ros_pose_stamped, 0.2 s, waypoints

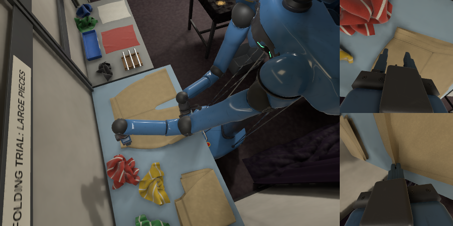R 300 180 838, -25 61 -75, 28 -70 -66, 3. L 678 274 910, 14 2 -99, 44 -90 5, 46. Base. Camera 383 506 1826, 5 -41 -91, -100 -3 -4
right_pose: {position: {x: 0.2999, y: 0.1805, z: 0.8379}, orientation: {x: -0.918, y: -0.177, z: 0.069, w: 0.348}}
right_gripper: {position: 0.0025}
left_pose: {position: {x: 0.6781, y: 0.2737, z: 0.9096}, orientation: {x: 0.971, y: 0.228, z: 0.068, w: 0.008}}
left_gripper: {position: 0.0456}
base: {forward: 0.0000, left: 0.0000, turn_left: 0.000}

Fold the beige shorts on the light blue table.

right_pose: {position: {x: 0.2922, y: 0.1954, z: 0.8380}, orientation: {x: -0.914, y: -0.188, z: 0.076, w: 0.351}}
right_gripper: {position: 0.0000}
left_pose: {position: {x: 0.6784, y: 0.2736, z: 0.9094}, orientation: {x: 0.971, y: 0.228, z: 0.068, w: 0.008}}
base: {forward: 0.0014, left: -0.0053, turn_left: -0.029}
